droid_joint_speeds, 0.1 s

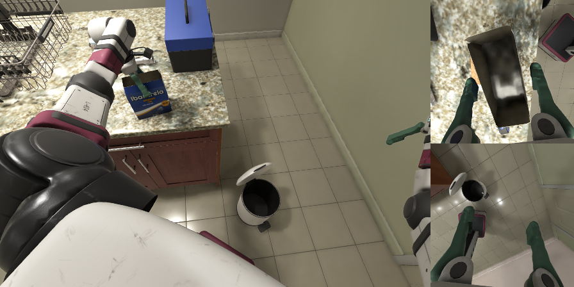R joints 55 17 63 13 -111 13, 586 -302 1134, 11 -9 -99, -13 -99 8, 100. L joints 37 53 47 55 -90 118, 468 553 1063, 17 -14 -98, -64 -77 0, 100. Torso joints 945. Camera 109 34 1578, 44 25 -86, 50 -87 0

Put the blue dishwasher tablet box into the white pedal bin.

[-0.01, 0.00, 0.03, 0.00, -0.01, 0.00, 0.00, -0.02, 0.01, 0.03, 0.01, -0.01, 0.01, 0.31, 0.000]
